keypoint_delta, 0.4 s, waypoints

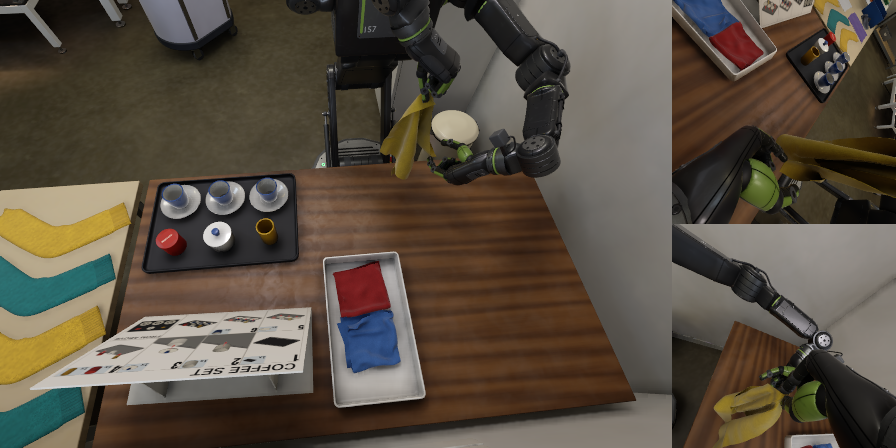R 200 456 533, 0 100 -1, 96 0 -28, 0, tips 6 45 122, 18 45 123, 6 45 63, -10 43 56, -22 41 51. L 261 603 501, -37 34 86, 54 -68 50, 21, tips 15 -22 124, 16 -72 126, 6 -43 75, -10 -40 66, -21 -39 60. Base. Camera 802, 1 90 44, 100 -1 0

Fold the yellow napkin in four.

R500500500t511513495i502487493m500500500r500500500l500500500 L498499502495505497503495504t500495500i499506500m500499500r500500500l500500500 B500500500
